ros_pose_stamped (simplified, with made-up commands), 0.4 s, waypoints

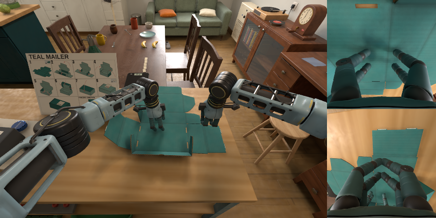R 532 -187 89, 16 -2 -99, -99 3 -16, 0, tips 19 -4 131, 19 6 131, -19 4 131, -19 -6 131. L 572 21 22, -1 -19 -98, 100 -4 0, 47, tips 19 32 131, 19 -31 132, -19 -33 131, -19 33 131. Base. Head 0 47. Camera 129 0 595, 68 0 -73, 0 -100 0
right_pose: {position: {x: 0.5318, y: -0.1874, z: 0.0893}, orientation: {x: -0.692, y: 0.718, z: -0.060, w: 0.051}}
right_gripper: {position: 0.0000}
right_thumb: {thumb_x: 0.0191, thumb_y: -0.0042, thumb_z: 0.1306}
right_index: {index_x: 0.0186, index_y: 0.0061, index_z: 0.1306}
right_middle: {middle_x: -0.0186, middle_y: 0.0042, middle_z: 0.1312}
right_ring: {ring_x: -0.0186, ring_y: -0.0061, ring_z: 0.1309}
left_pose: {position: {x: 0.5723, y: 0.0211, z: 0.0218}, orientation: {x: 0.718, y: 0.689, z: -0.069, w: 0.066}}
left_gripper: {position: 0.0473}
left_thumb: {thumb_x: 0.0186, thumb_y: 0.0321, thumb_z: 0.1314}
left_index: {index_x: 0.0186, index_y: -0.0314, index_z: 0.1315}
left_middle: {middle_x: -0.0186, middle_y: -0.0326, middle_z: 0.1312}
left_ring: {ring_x: -0.0186, ring_y: 0.0326, ring_z: 0.1314}
base: {forward: 0.0000, left: 0.0000, turn_left: 0.000}
head: {pan: 0.002, tilt: 0.819}

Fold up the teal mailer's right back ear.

right_pose: {position: {x: 0.6034, y: -0.2187, z: 0.0328}, orientation: {x: -0.686, y: 0.702, z: -0.155, w: 0.110}}
right_thumb: {thumb_x: 0.0191, thumb_y: -0.0032, thumb_z: 0.1296}
right_index: {index_x: 0.0186, index_y: 0.0031, index_z: 0.1286}
right_middle: {middle_x: -0.0186, middle_y: 0.0003, middle_z: 0.1282}
right_ring: {ring_x: -0.0186, ring_y: -0.0030, ring_z: 0.1289}
left_pose: {position: {x: 0.5717, y: 0.0203, z: 0.0082}, orientation: {x: 0.718, y: 0.689, z: -0.075, w: 0.072}}
left_gripper: {position: 0.0530}
left_thumb: {thumb_x: 0.0186, thumb_y: 0.0326, thumb_z: 0.1321}
left_index: {index_x: 0.0186, index_y: -0.0366, index_z: 0.1339}
left_middle: {middle_x: -0.0186, middle_y: -0.0329, middle_z: 0.1311}
left_ring: {ring_x: -0.0186, ring_y: 0.0325, ring_z: 0.1313}
